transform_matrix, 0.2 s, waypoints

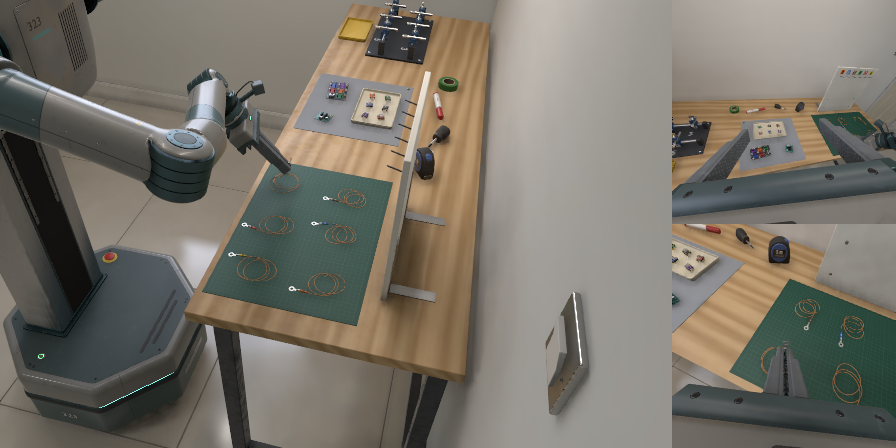R 564 100 61, 59 16 -79, 28 -96 1, 3. L 427 560 408, 81 -29 -51, -18 -95 27, 128. Base. Camera 858 -934 887, -11 72 -69, 98 20 5
right matrix: 0.756 0.276 0.593 0.564 0.221 -0.961 0.165 0.100 0.616 0.006 -0.788 0.061; gripper: 0.003
left matrix: 0.559 -0.176 0.810 0.427 0.127 -0.947 -0.294 0.560 0.820 0.267 -0.507 0.408; gripper: 0.128
base: 0.000 0.000 0.000

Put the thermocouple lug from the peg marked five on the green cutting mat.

right matrix: 0.768 0.282 0.575 0.586 0.226 -0.960 0.169 0.106 0.600 0.000 -0.800 0.042; gripper: 0.000
left matrix: 0.558 -0.177 0.811 0.427 0.126 -0.948 -0.293 0.560 0.820 0.266 -0.506 0.408
base: -0.001 0.000 0.001
